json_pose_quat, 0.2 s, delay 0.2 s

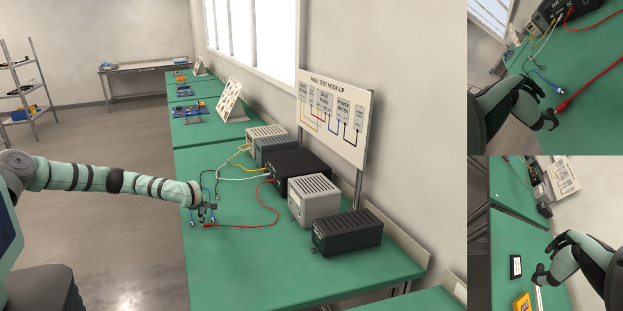R 431 -374 1051, 31 -10 -94, 75 63 18, 15, tips 14 20 90, 14 59 91, 5 36 62. L 552 322 894, 2 6 -100, -29 -95 -7, 15, tips 14 -20 91, 14 -59 91, 5 -37 62. Base. Camera 498 -602 1553, 18 89 -42, 97 -23 -7
{"right": {"position": [0.431, -0.374, 1.051], "rotation": [0.166, 0.429, 0.888, 0.023], "gripper": 0.015, "thumb": [0.014, 0.020, 0.090], "index": [0.014, 0.059, 0.091], "middle": [0.005, 0.036, 0.062]}, "left": {"position": [0.552, 0.322, 0.894], "rotation": [0.033, -0.988, 0.149, -0.005], "gripper": 0.015, "thumb": [0.014, -0.020, 0.091], "index": [0.014, -0.059, 0.091], "middle": [0.005, -0.037, 0.062]}, "base": [0.000, 0.000, 0.000]}

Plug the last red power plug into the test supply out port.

{"right": {"rotation": [0.166, 0.429, 0.887, 0.023]}, "left": {"position": [0.563, 0.321, 0.866], "rotation": [0.019, -0.984, 0.139, 0.110], "gripper": 0.016, "index": [0.014, -0.060, 0.092]}}
